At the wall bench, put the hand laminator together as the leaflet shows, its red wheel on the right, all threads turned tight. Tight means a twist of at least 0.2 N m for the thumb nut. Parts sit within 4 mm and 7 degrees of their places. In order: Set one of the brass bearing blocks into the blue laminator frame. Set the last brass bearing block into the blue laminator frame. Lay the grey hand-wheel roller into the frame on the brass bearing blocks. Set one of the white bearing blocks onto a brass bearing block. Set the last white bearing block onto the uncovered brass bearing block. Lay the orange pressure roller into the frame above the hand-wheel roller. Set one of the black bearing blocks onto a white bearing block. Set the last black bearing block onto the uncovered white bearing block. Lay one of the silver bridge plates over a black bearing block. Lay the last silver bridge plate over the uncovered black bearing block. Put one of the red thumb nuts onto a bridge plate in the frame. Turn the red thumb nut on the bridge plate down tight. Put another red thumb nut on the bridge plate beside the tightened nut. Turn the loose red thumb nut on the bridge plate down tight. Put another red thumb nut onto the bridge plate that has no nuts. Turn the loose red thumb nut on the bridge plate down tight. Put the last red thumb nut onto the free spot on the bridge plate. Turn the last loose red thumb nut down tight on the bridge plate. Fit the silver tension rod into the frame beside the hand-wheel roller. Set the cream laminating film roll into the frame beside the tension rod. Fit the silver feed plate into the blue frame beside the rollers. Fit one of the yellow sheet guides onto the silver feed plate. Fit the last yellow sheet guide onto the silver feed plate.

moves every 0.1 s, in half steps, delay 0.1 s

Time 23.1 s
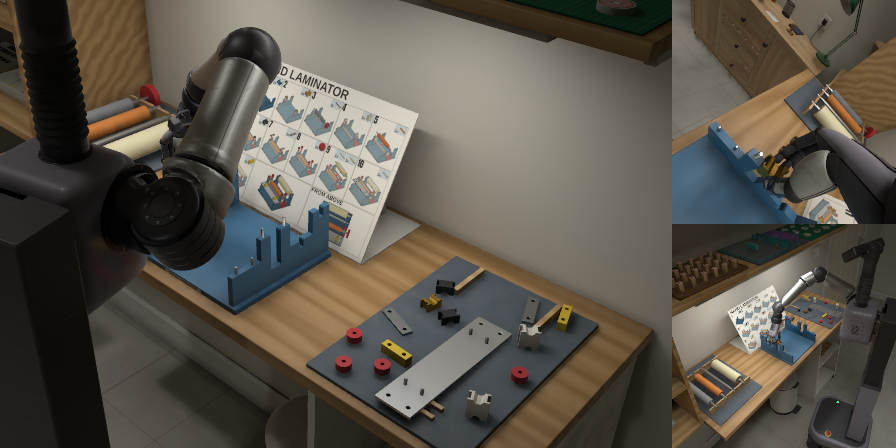C533 R429701597509597478424521561016t512524605i518553605m503553605r489568602e471619535

R506502500504502520500
R504502502505502512500
R500500502510500503500
R498502500516500495500
R496502496519500490500
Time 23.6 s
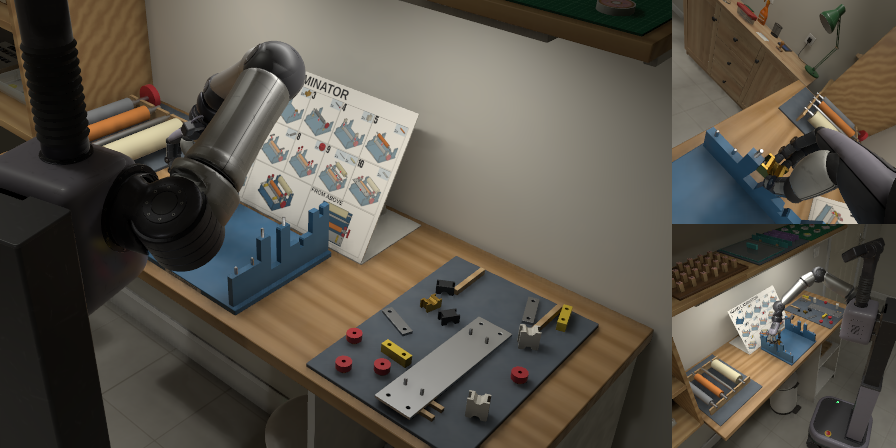C533 R430702597496598481422509562016t513524605i518553605m503553605r489568602e479623534

R496504496521500488500
R496506496
R498510498510500495500
R498508498
hold
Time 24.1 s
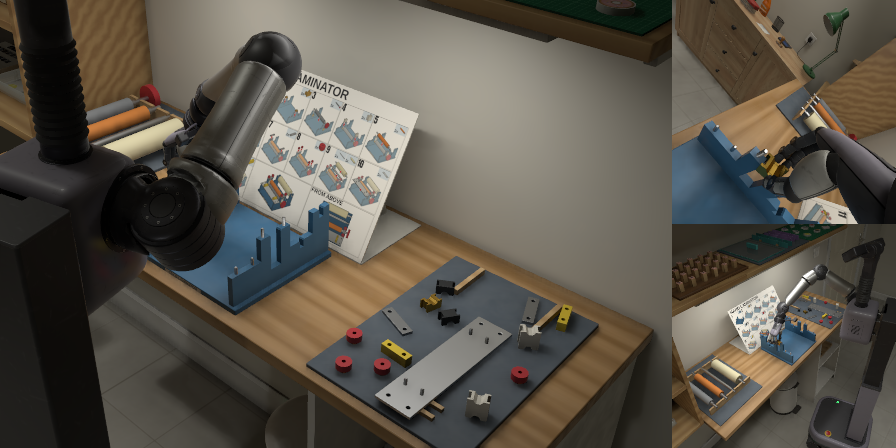C533 R429702596502600492423507563016t513524605i518553605m503552605r489568602e477618532

hold
hold
R498498502493500492500
R496494504489500487500
R494488506484500481500
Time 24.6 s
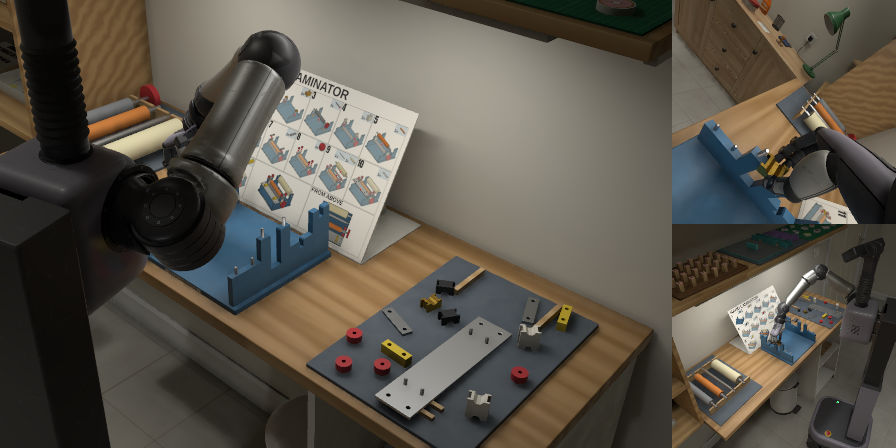C533 R429703596503600492423508563016t513524605i518553605m503553605r489568602e477618532

R492482507484500481500
R492474505485500483500
R492468505487500485500
R492462503489500489500
R494462502491500491500
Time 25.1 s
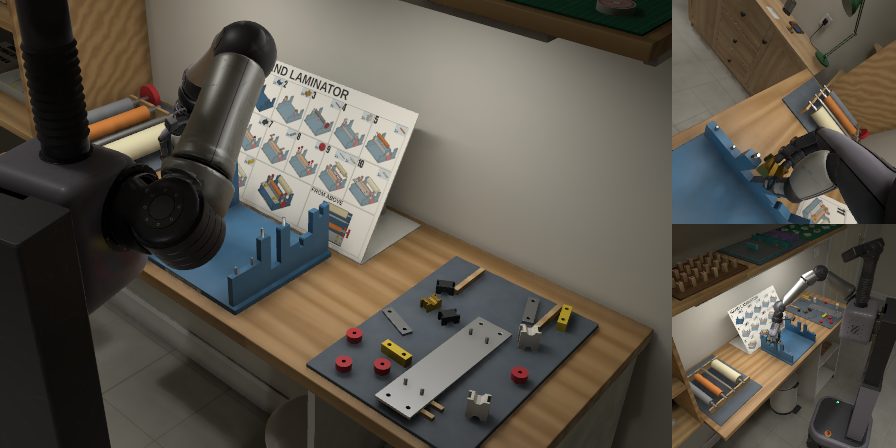C533 R429699597515597482425523562016t512524605i518553605m503553605r489568602e468615534

R496470500
Rt501507499
hold
hold
hold
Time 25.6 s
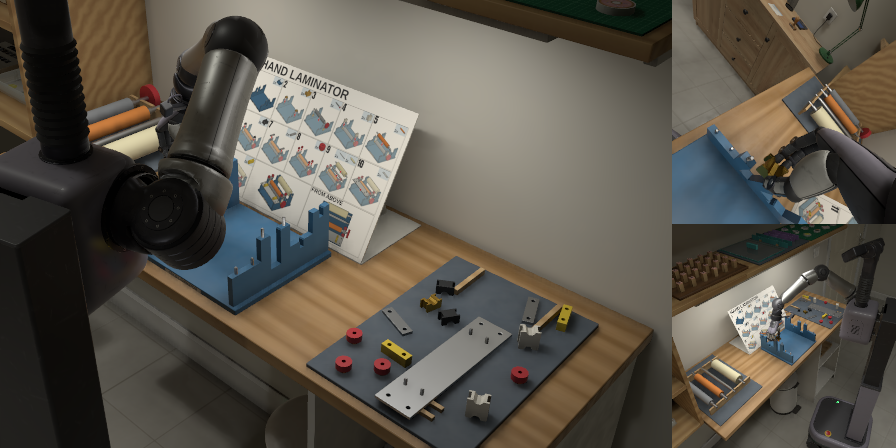C533 R428694598518596479425527561016t513524605i518553605m503553605r489568602e465614533

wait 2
R500508498490508507500
R502518498481514514500
R502526498481514514500
R502526500
R500522498
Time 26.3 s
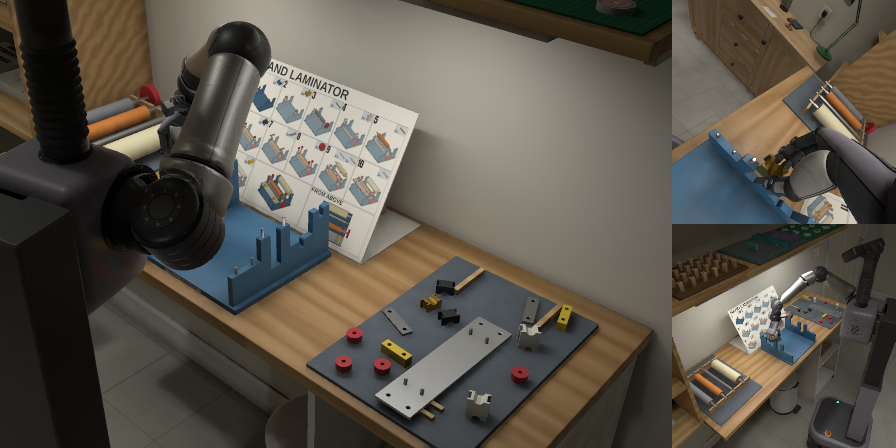C533 R428697597512595471427528563016t513524605i518553605m503553605r489568602e467617535

R498518498
R498512498
R498510498
R500506498
R502504496500500502500
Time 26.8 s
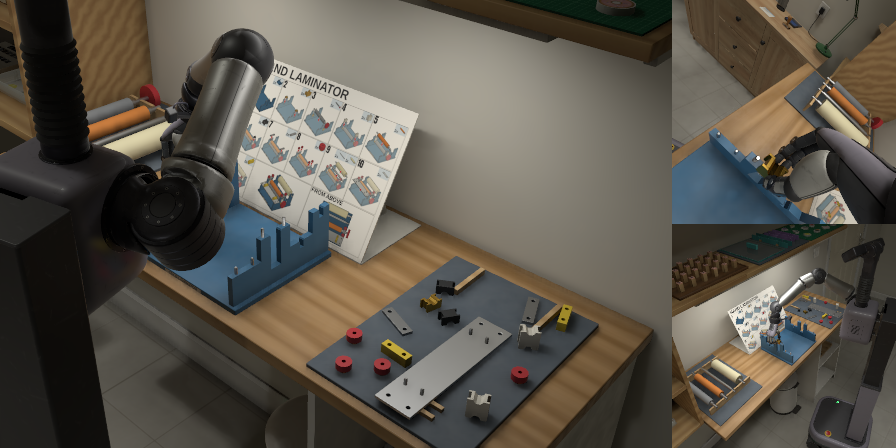C533 R429700597510595469428528563016t513524605i518553605m503553605r489568602e467619536

R504500494500500506500
R506500494499500512500
R508498495500500520500
R508500497498502528500
R508500497500502530500
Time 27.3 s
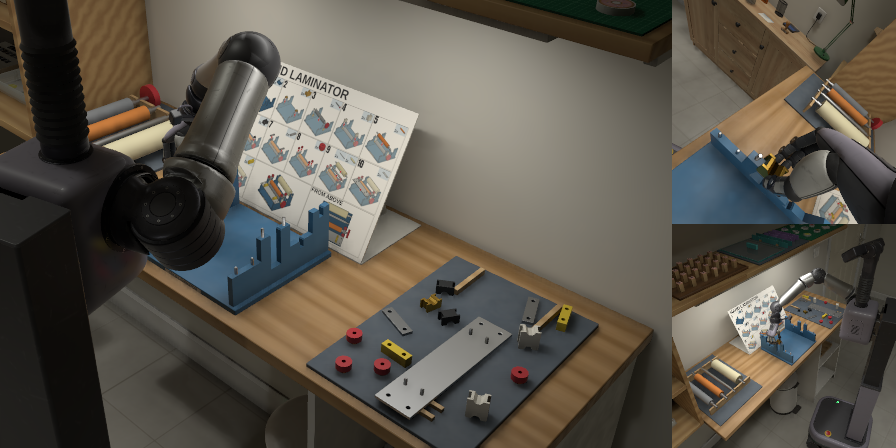C533 R429701596505595469426524563016t513524605i518553605m503553605r489568602e470621536

R506502498500502526500
R504502500502502520500
R502500500505502512500
R502500500510500503500
R498500496516500495500
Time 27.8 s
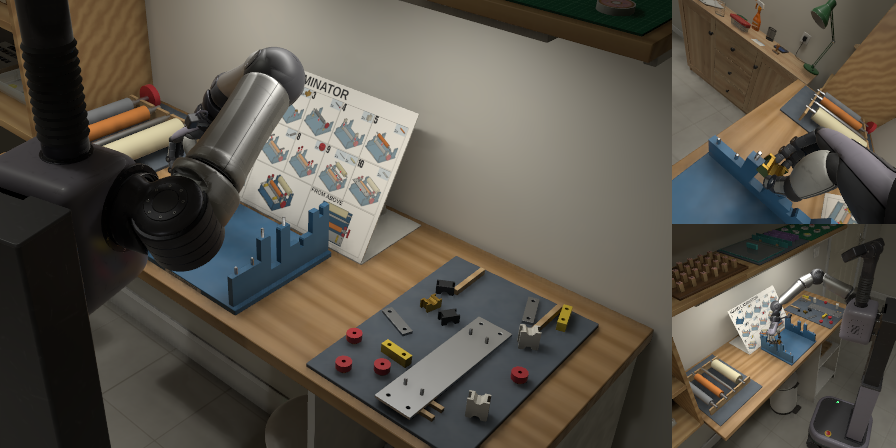C533 R430702597489595470424512564016t513524605i518553605m503553605r489568602e479626535

R496500494521500490500
R495502492521500488500
R495504492517500491500
R496506494
R496506496504500498500
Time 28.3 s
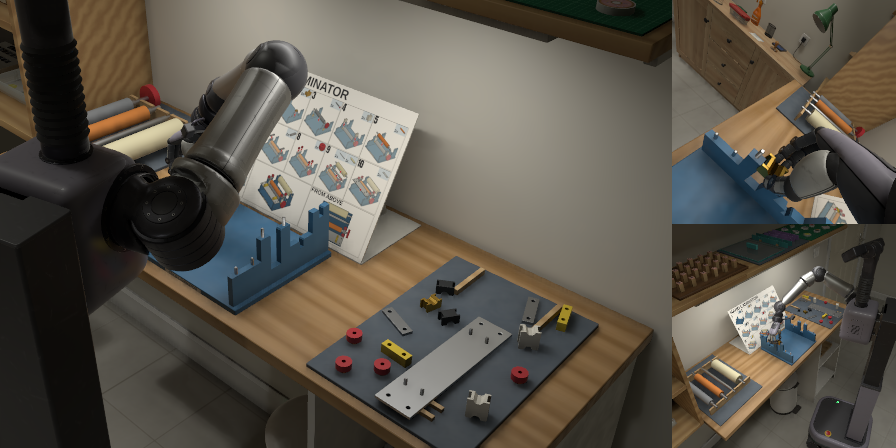C533 R430702596494598481425508565016t513524605i518553605m503553605r489568602e479622533

hold
hold
hold
hold
hold
R498518498504500496500
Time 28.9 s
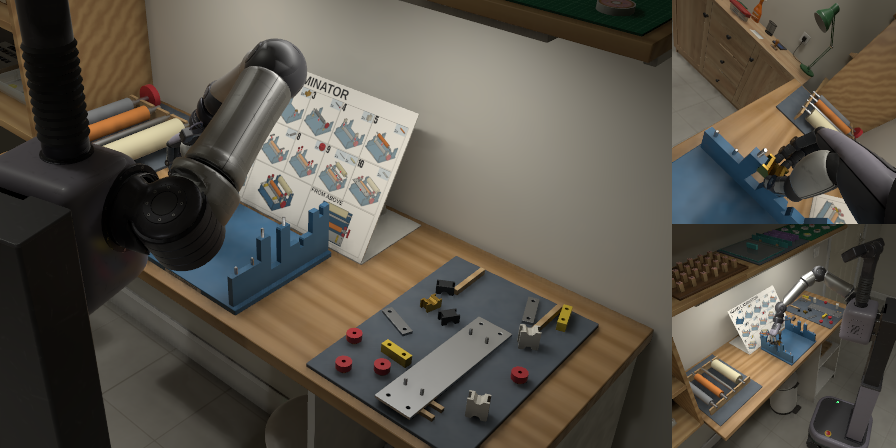C533 R430703596494598483425507566016t512524605i518553605m503553605r489568602e479621533

R496538496509498491500
R496558496511498485500
R494566496511498481500
R494564498506498479500
R494558498502498480500
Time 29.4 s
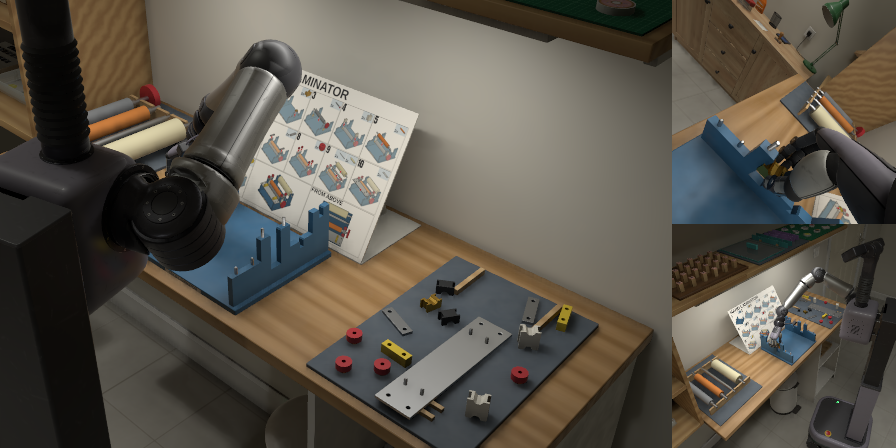C533 R430710596501599487425509565016t512524605i518553605m503553605r489568602e476623535

R496540498
hold
R498506498500500496500
R498500498
hold
